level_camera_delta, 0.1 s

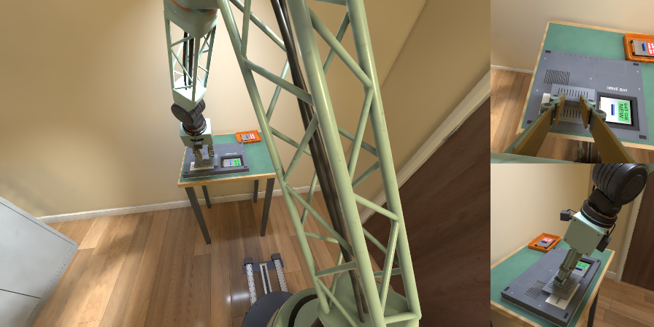R -209 548 659, -5 93 36, 99 0 14, 38. Camera 627, 0 67 74, 100 0 0

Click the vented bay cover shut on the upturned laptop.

R537490504500500500491
